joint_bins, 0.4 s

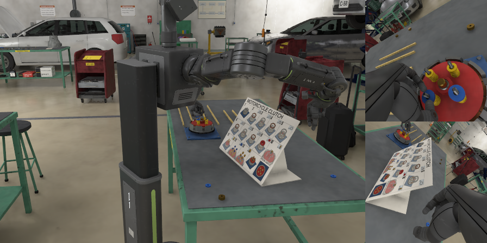R joints 53 116 -69 99 141 -63 -80, 305 -521 1138, 0 0 -100, 64 77 0, 15, tips 13 20 104, 13 58 105, 5 36 62, -8 34 55, -18 33 50. L joints 41 75 -72 119 40 -45 58, 430 284 943, -10 -10 -99, -99 8 9, 9, tips 14 -24 91, 15 -53 91, 5 -38 53, -8 -35 48, -18 -35 43. Torso joints 851. Base. Camera -693 -1126 1504, 56 77 -31, 81 -59 0

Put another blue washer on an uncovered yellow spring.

128 128 128 128 128 128 128 47 128 128 128 128 128 128 128 128 128 128 128 128 128 128 128 128 128 128 128 128 128 128 29 128 134 130 127 123 130 128 128 128 128 129 128 128 128 128 128 128 128 128
